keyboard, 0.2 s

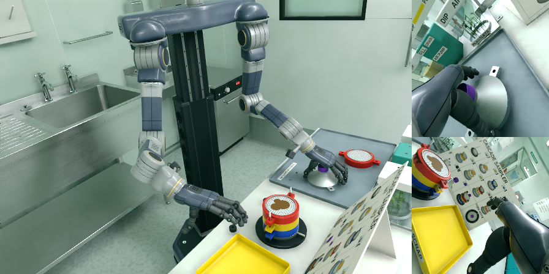R -40 588 608, 22 92 -34, 95 -28 -12, 96, tips 13 -36 107, 21 130 108, 4 130 109, -12 123 109, -33 118 92. L 371 740 978, 15 99 7, -85 9 52, 96, tips 19 24 117, 22 -113 121, 3 -116 124, -12 -117 116, -28 -114 95. Base. Camera 1536, -5 46 88, 99 11 0

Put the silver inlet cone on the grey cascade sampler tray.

R> thumb 2 1 1 index -1 -2 1 middle 0 -1 1 ring 0 4 -1 little 2 2 -2 L> thumb -2 -2 1 middle 0 1 -1 ring 0 3 2 little 0 2 2
